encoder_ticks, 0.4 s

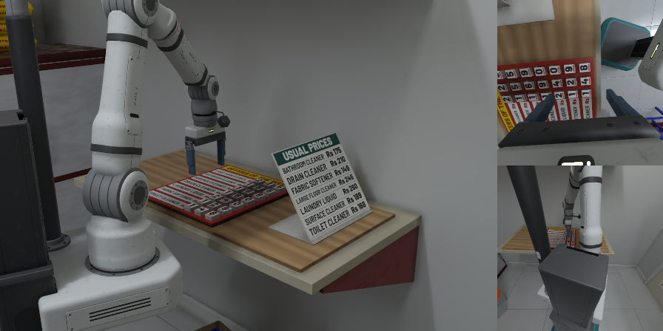R joints -39 10 124 0 46 110, 369 254 1033, 1 0 -100, -94 -34 -1, 100. Torso joints 526. Base. Camera -151 -1084 1501, 42 85 -31, 90 -44 -1
1599,2160,3456,2046,2570,3296,100,526,0,0,2048

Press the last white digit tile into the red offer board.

1599,2163,3454,2046,2572,3296,110,526,0,0,2048
